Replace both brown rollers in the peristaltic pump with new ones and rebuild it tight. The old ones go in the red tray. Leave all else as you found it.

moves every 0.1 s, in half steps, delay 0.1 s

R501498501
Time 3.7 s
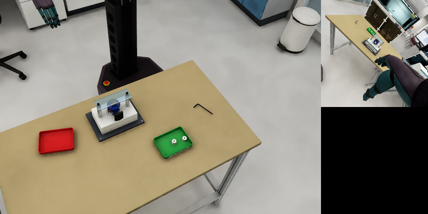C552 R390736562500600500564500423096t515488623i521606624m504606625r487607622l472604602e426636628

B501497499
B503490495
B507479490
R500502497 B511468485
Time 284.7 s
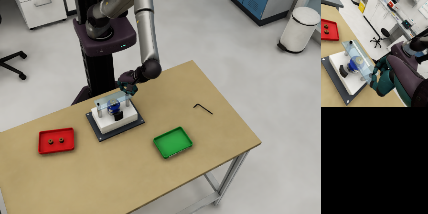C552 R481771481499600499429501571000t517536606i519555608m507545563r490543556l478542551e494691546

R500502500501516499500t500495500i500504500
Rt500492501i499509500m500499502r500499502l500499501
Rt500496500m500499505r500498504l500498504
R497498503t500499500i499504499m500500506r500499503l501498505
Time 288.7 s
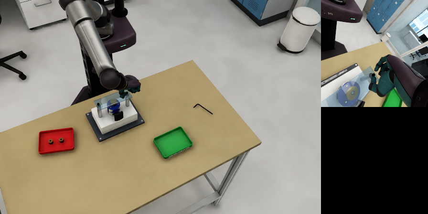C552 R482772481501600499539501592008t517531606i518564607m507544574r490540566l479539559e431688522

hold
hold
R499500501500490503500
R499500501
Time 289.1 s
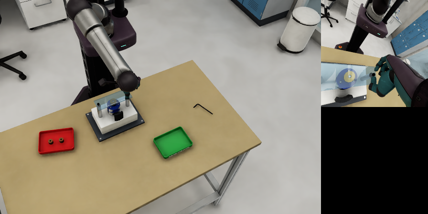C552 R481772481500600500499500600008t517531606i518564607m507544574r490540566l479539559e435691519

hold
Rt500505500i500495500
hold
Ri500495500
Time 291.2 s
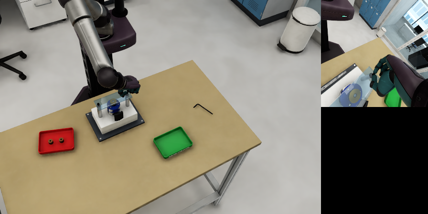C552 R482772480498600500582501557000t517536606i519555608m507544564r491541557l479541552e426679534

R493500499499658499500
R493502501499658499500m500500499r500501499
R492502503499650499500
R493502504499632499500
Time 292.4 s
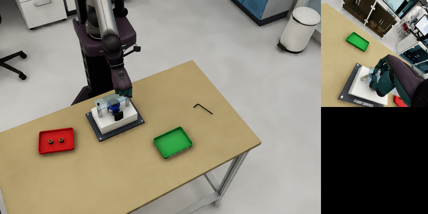C552 R480772480500600501531501405000t518536605i519555607m507545563r490543556l478541551e448663569

R499502507500560500500
R499502504499562501500
R499502504499566501500
R499500504499566501500
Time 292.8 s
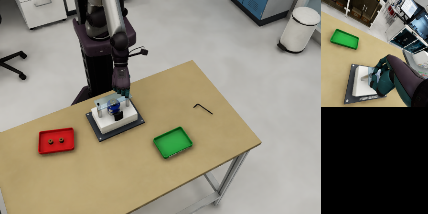C552 R480772480501600501499501400000t518536605i519555607m507545563r490543556l478541551e457663572

R500502506499582501500
R500502506499608501500
R500502506500634503500e606540478
R501502507500648503500
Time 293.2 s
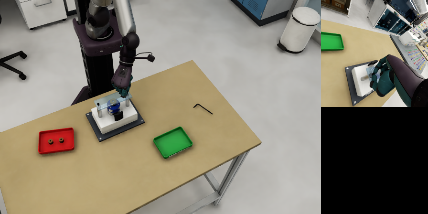C552 R480772481502600501452501412000t518536606i519555607m507545563r490543556l478541551e469667572

R503502506500654503500
R503502506501656501500
R504502504501656501500
R504502504501656501500
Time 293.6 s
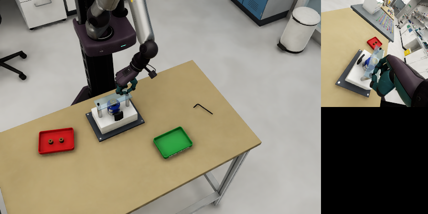C552 R480772481501600499402501478000t517536606i519555608m507545563r490543556l478541551e486677563

R504502501503656500500
R504502501501656499500
R503502500501630499500t501504498i501496498e518562417
R503502500503584500500t499500500i500499500
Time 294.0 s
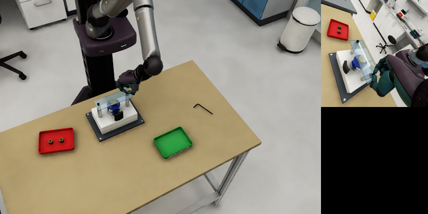C552 R481772482500600498420501560000t517536606i519555608m507545563r490543556l478541551e493689548

Rt500498500i500502500
Rt500495502i499504500
Rt501494501i499508500m500499503r500499502l500499502
Rt501497500i499508500m500499506r500497503l500499504
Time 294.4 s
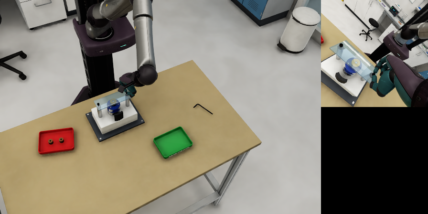C552 R481772481499600499438500579004t517533606i519558608m507545563r490542556l478541551e494692545

Ri499504500m500500506r500499506l500499503
Rm499500506r500499504l501499505
R496498501499474499500m499500505
R494498503499428499500m500500504r500500502l501499503
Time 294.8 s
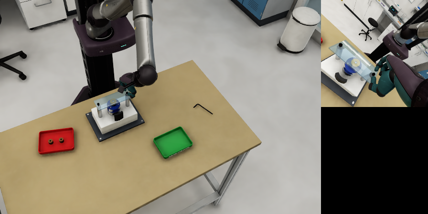C552 R481772481499600500438500579008t518531606i518564608m506544571r490540562l479540557e494692545

R494498503500386500500r500500502l500500502
R494498503500360500500r500500502
R494498500499348501500m500500501r500500502l500500501
R494498500499344501500r500500502
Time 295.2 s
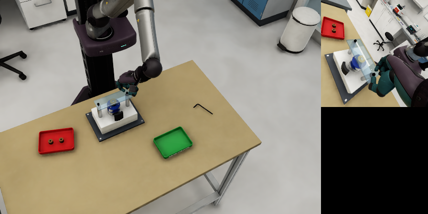C552 R481772482501600499405501531008t518531606i518564608m507544574r490540564l478539559e492683558

R494498500499342501500
R496498499499342501500
R497498497499342501500
R499500499499342501500
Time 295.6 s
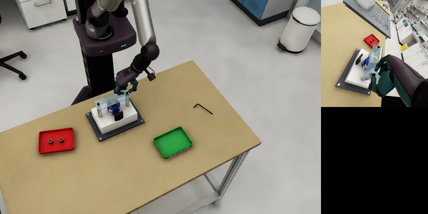C552 R480772481501600500415501447008t518531606i518564608m507544574r490540566l479539560e478671570

R500500500499358501500
R500498503497384500500
R500498503499408499500
R499498501499424499500
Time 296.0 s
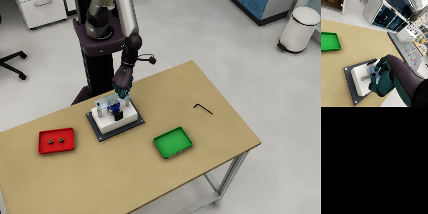C552 R480772481500600501474501403008t518531606i518564608m507544574r490540566l479539560e462664573

R499498499499432499500
R497496497499436499500
R497496497499440499500
R496496499497442500500e441498480
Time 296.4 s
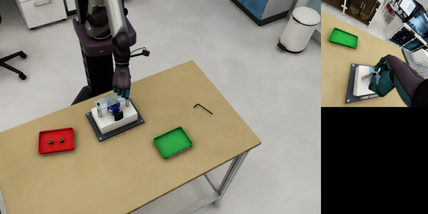C552 R480773481500600502513502401008t518531606i518564608m507544574r490540566l479539560e451663570

R497496500497444500500
R499496499499444499500e448502476
R499498499499442499500
R501498499499432499500
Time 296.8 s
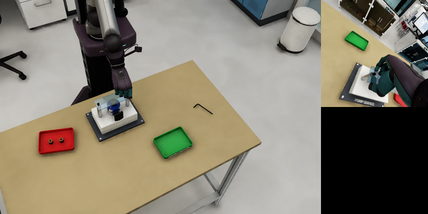C552 R480772480500600501542502409008t518531606i518564608m507544574r490540566l479539560e443663566

R501496499499422499500
R501496499499414499500
R501496499500396497500
R503498500500374497500
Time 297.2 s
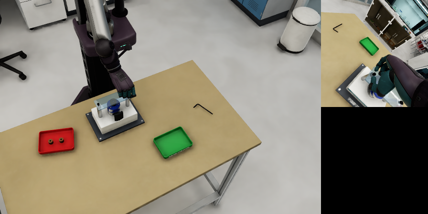C552 R480772480499600501576502435008t518531606i518564608m507544574r490540566l479539560e433666558

R503498500500358497500
R501498501500348497500
R497500503501346499500
R499502504500344500500e500578381
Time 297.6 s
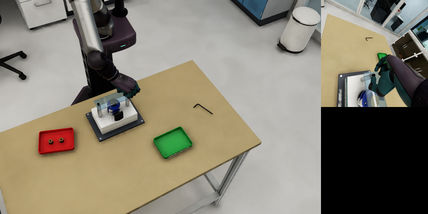C552 R482772480500600500600500507008t518531606i518564608m507544574r490540566l479539560e425675541

R497502506501344501500
R497502506500344503500
R497502506500344503500
R497502506500344503500
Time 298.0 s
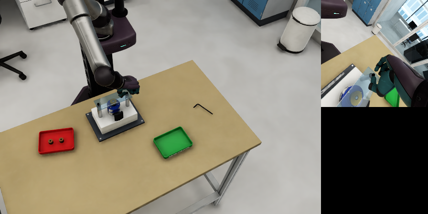C552 R482772481501600499550500586008t518531606i518564608m507544574r490540566l479539560e428686525

R499502504501378504500e548546449
R497500503501426504500
hold
hold
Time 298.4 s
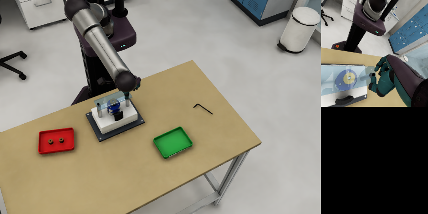C552 R481772481501600500501500600008t518531606i518564608m507544574r490540566l479539560e434692519

R500500503500496503500
hold
hold
Rt500504500i501495500
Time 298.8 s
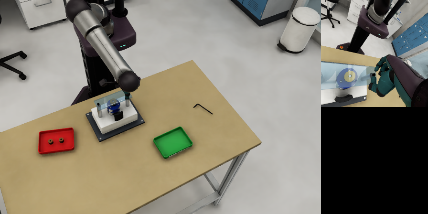C552 R481772481499600500498500600008t518531606i518564608m507544574r490540566l479539560e434692518

hold
Rt500504500i501495500
Ri500495500
Rt499497500i500495500
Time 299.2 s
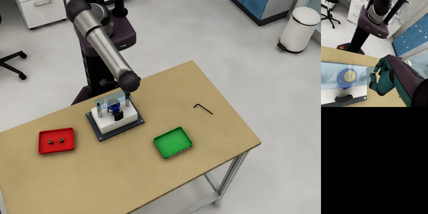C552 R481772481499600500498500600002t518535606i519559608m507544574r490540566l479539560e435692518

Rt500496500i501495500
Rt500499500i500499499
Rt501505498i501497497m500500499r500500499l500500499
Rt501509497i501494496m500500497r500500497l501500497
